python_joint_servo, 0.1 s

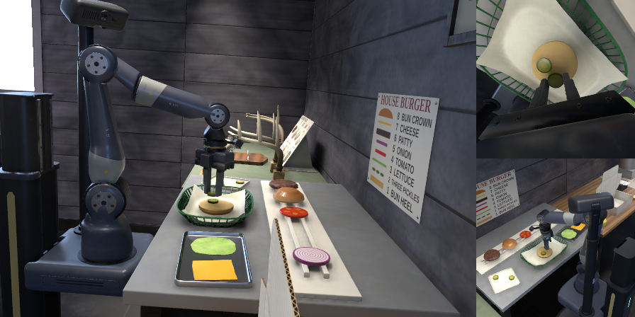R joints -10 2 104 0 74 -47, 353 53 68, 0 0 -100, 84 -54 0, 31. Torso joints 349. Base. Camera 444 -1068 391, -2 98 -19, 100 3 6
arm.servo_j([-0.178, 0.030, 1.808, -0.002, 1.299, -0.821])
arm.gripper.move(0.031)
torso.move(0.349)
base.move(0.000, 0.000, 0.000)

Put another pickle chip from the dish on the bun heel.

arm.servo_j([-0.157, 0.033, 1.826, -0.007, 1.279, -0.857])
arm.gripper.move(0.025)
